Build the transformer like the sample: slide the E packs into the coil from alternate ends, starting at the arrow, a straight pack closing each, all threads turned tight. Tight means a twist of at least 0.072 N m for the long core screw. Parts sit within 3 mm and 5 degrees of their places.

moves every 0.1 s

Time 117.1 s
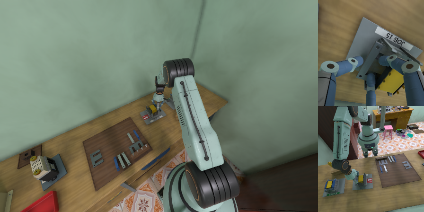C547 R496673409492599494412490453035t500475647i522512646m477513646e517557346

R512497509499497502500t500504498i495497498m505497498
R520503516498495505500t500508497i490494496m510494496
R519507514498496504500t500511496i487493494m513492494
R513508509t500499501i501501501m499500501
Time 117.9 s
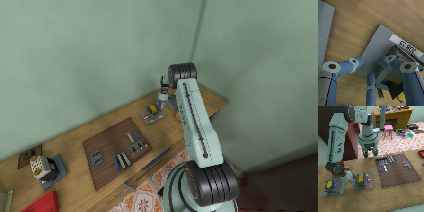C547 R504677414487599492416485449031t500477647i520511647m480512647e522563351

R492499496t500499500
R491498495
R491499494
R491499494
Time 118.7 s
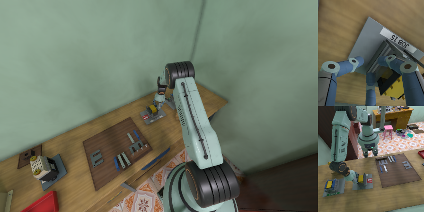C547 R498676411487599492415485449031t500476647i521511647m479511647e518561349

R498500499
Ri500502500
Rm500503500
Ri500503500
Rm500504500
R501499500i500504500
R505496502m499504501
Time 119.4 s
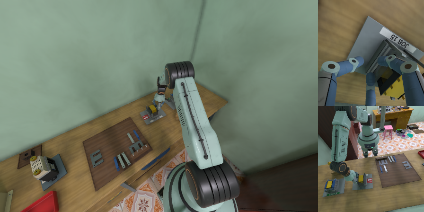C547 R498676411487599492415485449031t500476647i520511646m480511646e518561349

R507494504
R506494504i501500500m499500500
R503490502500501500500t500491500i508503500m493503500
R500478499500502500500t500480500i518508500m482508500
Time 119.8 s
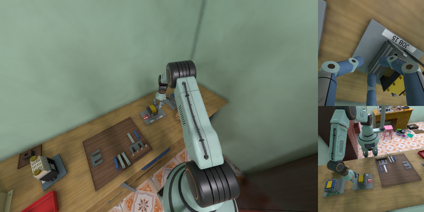C547 R500673412487599492415485449037t500474647i522514647m478514647e520560349

R495469494499507499500t500470500i527514500m473514500
R486472484498519498500t500470500i527515500m473515500
R477481474496531497500
R470491466495541496500
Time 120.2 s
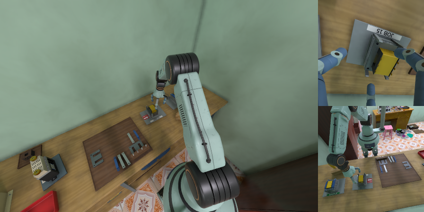C547 R494662406488599493404486474103t500440647i551529647m449529647e518550342

R465498461495547495500
R464500458495550495500
R464500458495550496500
R464500458496551496500
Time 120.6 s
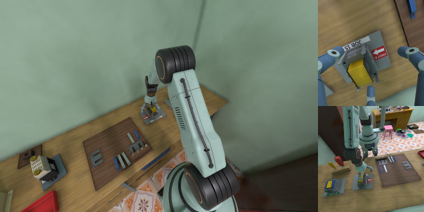C547 R479662388491599494411494545109t500437647i554531647m446531647e509542332

R464500459496551496500
R464499458496551496500
R464500458496551496500
R464500458497551497500
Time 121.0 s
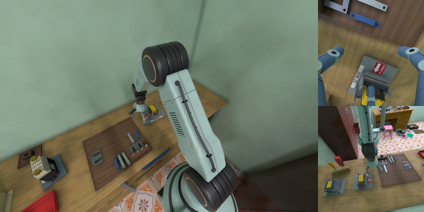C547 R464661370494600495466503594110t500437647i554531647m446531647e501537323

R464500458497551497500
R464501458497551497500
R465506459498550497500
R466517460498549498500
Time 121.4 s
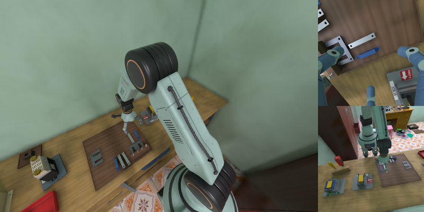C547 R449663352496600496540505592110t500437647i554531647m446531647e493536314

R470528464498544498500
R478538473499533498500
R486540484499520499500
R494531493499509501500
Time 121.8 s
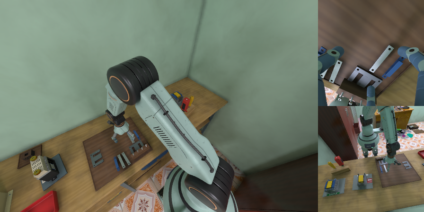C547 R439677340498600496579504562110t500437647i554531647m446531647e481544313

R498519498500503501500
R500509500
hold
hold
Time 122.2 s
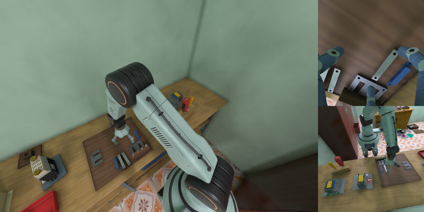C547 R439683339497600497580504559110t500437647i554531647m446531647e479548314

R501501500t500503500i498499500m501499500
R502504501t500505500i497498500m503499500
R502508501t500509500i492496501m507496501
R501510501t500501500i499499500m501499500
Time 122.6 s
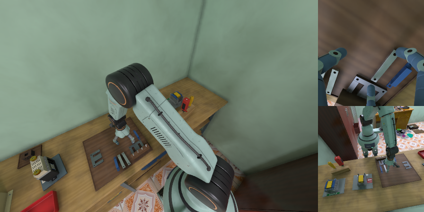C547 R439685340497600496580505560099t500444647i550529647m450529647e478549315

R500509500t500503500i495497500m505497500
R500507500t500497500i499499500m501499500
R500505500t500503500i493496500m506496500
R501503500t500507500i492496500m507496500
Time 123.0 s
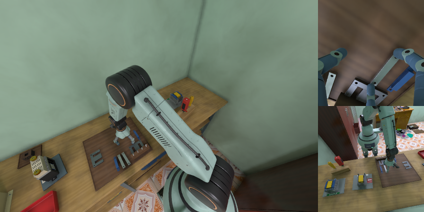C547 R439687340497600497580504560095t500444647i547527647m451527647e477551316

R500503500t500511500i500500499m510495500
Rt500509500m510495500
R500503499500500501500t500509500m510495500
Rt500500499i495498500m503498500
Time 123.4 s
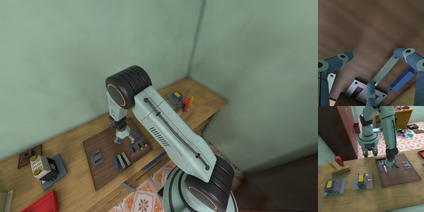C547 R439687340497600496580504560083t500456647i548527646m458524646e477551316

R500502500t500502499i489495500m506496500
Rt500504499i485492499m509495499
hold
R501501499
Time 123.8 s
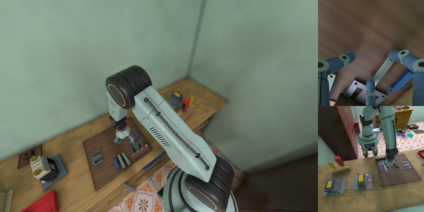C547 R439687340497600497580505560068t500459646i540521646m465520645e477551316

hold
R500499500i495499500
R500498500t500499501i498501501m497502502
R500496500
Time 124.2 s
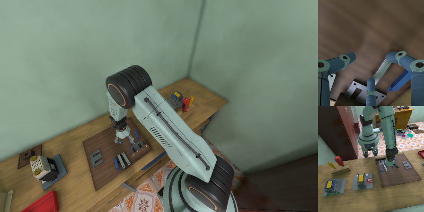C547 R439687340497600496580505560065t500459646i535520646m465520646e477551316

R500490500m498501501
R501485501
R504487507501500499500
R508491517502501497500
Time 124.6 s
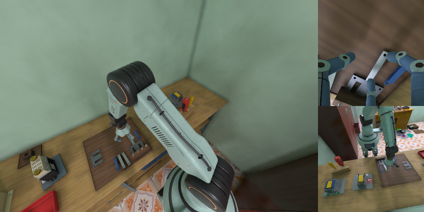C547 R440682342498600498580503560067t500459647i536521647m465520647e480547315

R515493533503503494500
R522493548505505491500
R527493557506506489500
R529492560507506489500
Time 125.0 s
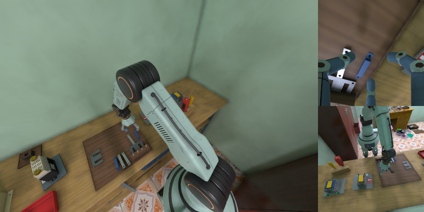C547 R450679363511599504584489553067t500459647i536521647m465520647e483549321

R530493561508506489500
R529493560508505489500
R525494551507504490500
R521496540506504492500
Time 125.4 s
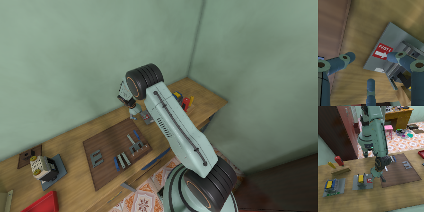C547 R462676386525596512585472545067t500459647i536521647m465520647e486556330

R515500525504502495500
R511504513
R506503506
hold
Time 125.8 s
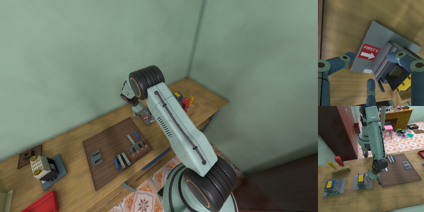C547 R467676392528595514584468544067t500459647i536521647m465520647e488559333

R500501500
hold
hold
hold
R499499495t500501500i499499500m501500500
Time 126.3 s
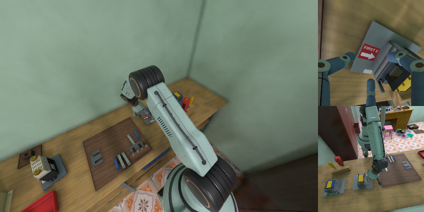C547 R467677392529595514584468544067t500459647i536521647m465520647e488559333

R497497487500499501500
R493494471498497503500
R488490454497495504500
R485487442497494505500
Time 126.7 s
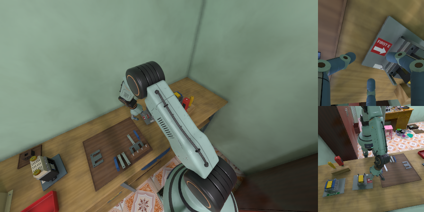C547 R464674380525596513583472548065t500460647i535520647m465520647e487552327

R484486436496494505500
R485487438496494505500
R486489444496495505500
R490492459497496504500
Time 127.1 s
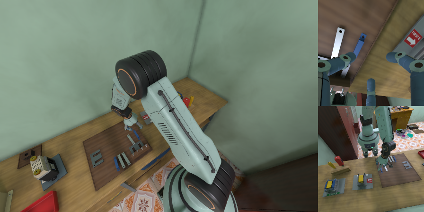C547 R457669354516598511580480556065t500460647i535520647m465520647e487539313

R494495475
R497498489498499501500
hold
hold
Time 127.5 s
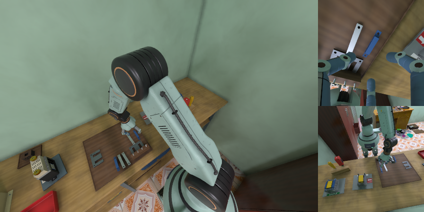C547 R455668347514599509579483558065t500460647i535520647m465520647e488537310

hold
hold
R500502500501500499500
R500507501
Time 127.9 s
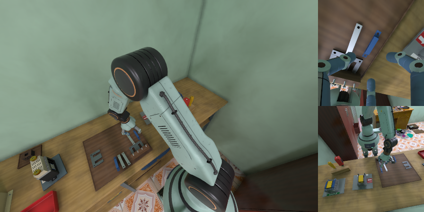C547 R455668347515598510579482558065t500460647i535520647m465520647e487537310

R501516501502500497500
R503524502503501495500
R503528502504501495500
R503529503504500495500
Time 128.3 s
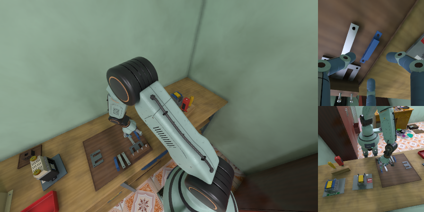C547 R457678348521597514578475557065t500460647i535520647m465520647e482544312

R502525502503500496500
R501520500502500498500
R500511500
hold
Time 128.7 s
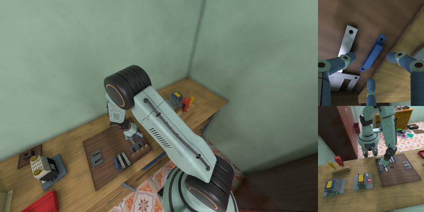C547 R457685349524596516578471556065t500460647i535520647m465520647e477550315

R498500499
R497501497
R496502496
R495502496
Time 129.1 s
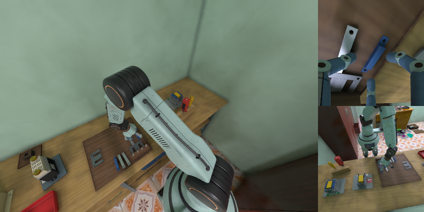C547 R456686348524596516577471556064t500461647i535520647m465520647e476550314

R494502495
R493501494
R490501491
R487500489
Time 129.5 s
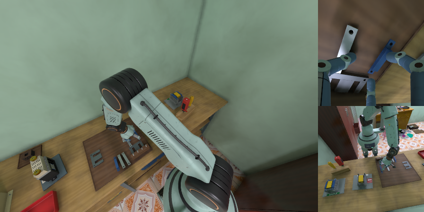C547 R452686344524596516578471556064t500461647i535520647m465520647e474551312

R486500488
R486500488
R490500491
R494500494
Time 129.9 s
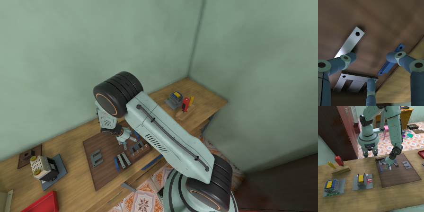C547 R447686340524596517577471556064t500460647i535520647m465520647e472552309

R497500498
hold
hold
hold
R501495501
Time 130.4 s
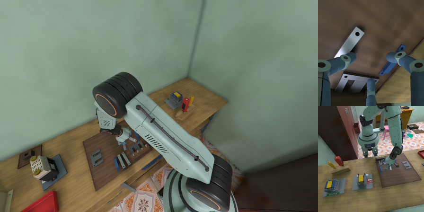C547 R447686340524596516577471556065t500460647i535520647m465520647e471552309

R502491502
R502491501
R501493500t500494500i505503500m495502500
R499493500t500482500i515508500m485508500
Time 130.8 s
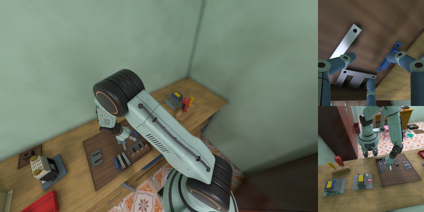C547 R447683340524596516578471556066t500459647i536521647m465521647e473550308

R495493498499501502500t500478500i519511500m481511500
R484496491496505507500
R472501484493508513500
R464504480490510516500
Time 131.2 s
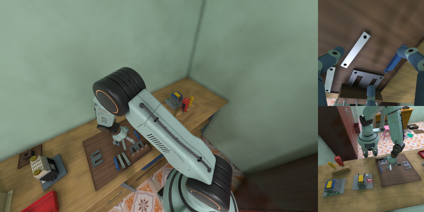C547 R440681336515598510583482552108t500438647i554531647m447531647e474548307

R462505480489510517500
R472503486492507513500
R485502492496504507500
R494501496498502503500
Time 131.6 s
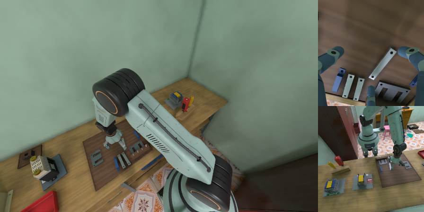C547 R428683330498600499590502544110t500437647i554531647m446531647e473549308

hold
hold
hold
hold
R501502500
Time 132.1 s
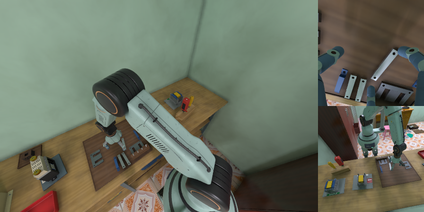C547 R428683329497600498590504543110t500437647i554531647m446531647e473549308

R501504500499501501500
R501507500
R501509500
R500509500
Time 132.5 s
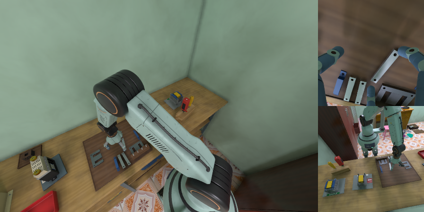C547 R428686329496600497591505542110t500437647i554531647m446531647e472551309

R500508500t500508500i496497500m504497500
R500505500t500514500i490494500m509494500
R500503500m509494500
Ri490495500m510495500
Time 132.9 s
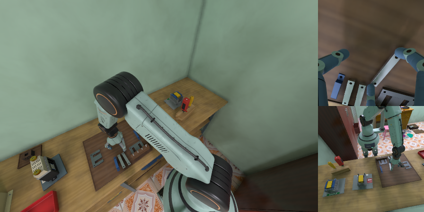C547 R428688329496600497591505542093t500449647i549528647m451528647e471552309

Ri490495500m510495500
Rt500502500i499501500m500501500
Rt500504500
Rt500504500
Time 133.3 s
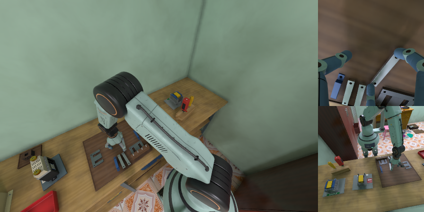C547 R428688329496600497591505542090t500453647i549528647m451528647e471552309

R500501500t500505500
Rt500505500
R500500500t500503499i494497500m506497500
Rt500506499i489494500m511494500
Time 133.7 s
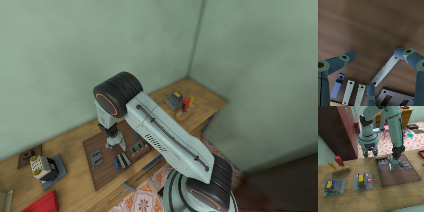C547 R428688329496600497591505542086t500458646i548527647m451527647e471552309

R500499500t500508498i484491499m516492499
R500498500m516493499
R500496500t500504499
R500490500
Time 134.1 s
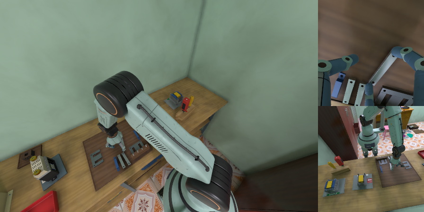C547 R428686329496600497591505542079t500466645i548522647m451523647e472552309

R501485501
R504487507501500499500
R510491516501500497500
R519494531502499495500
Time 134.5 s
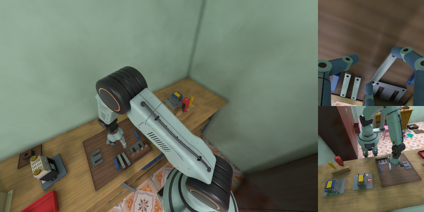C547 R431681334499600498591502542078t500466645i548522647m451523647e475549309

R527495546504499493500
R532494555505499491500
R534494558505499490500
R534494559505499490500
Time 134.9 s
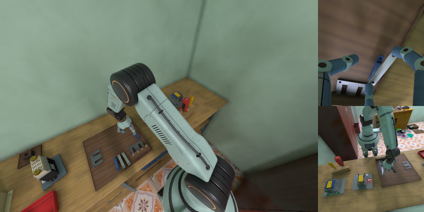C547 R445679358511599504589488544078t500466645i548522647m451523647e480550318

R535494559505499490500
R535494560506499490500
R534494558506499491500
R529495549505499492500
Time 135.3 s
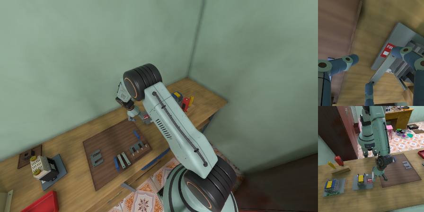C547 R460676383524597511586474544078t500466645i548522647m451523647e485555328

R523497538504499493500
R516500524
R511503512
R506503505
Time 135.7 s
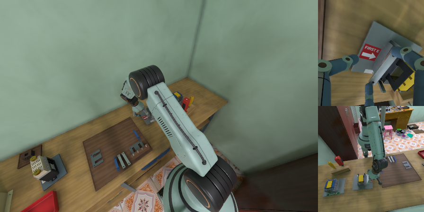C547 R467677392528595514585469543078t500466645i548522647m451523647e488559333

hold
hold
hold
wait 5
R502499501500501499500
